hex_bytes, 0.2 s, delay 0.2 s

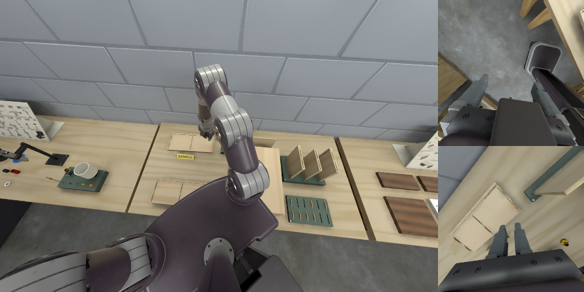R -67 770 503, 0 100 9, 80 6 -60, 19. L -473 656 -193, 0 100 0, 82 0 57, 94. Base. Head -34 60. Camera 1735, 0 87 50, 100 0 0

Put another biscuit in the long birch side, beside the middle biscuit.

987A1367B7A07CEA8DCD77FB8037FE800800800000800800800800800
